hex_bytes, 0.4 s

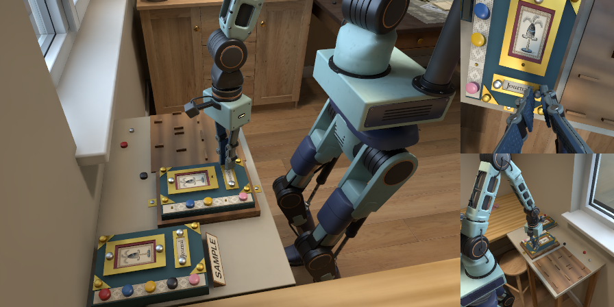R -9 568 647, -1 100 0, -65 0 76, 13. Base. Camera 632, 0 65 76, 100 0 0

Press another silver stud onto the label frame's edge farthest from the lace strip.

80280073A8117F9803CC3800800800
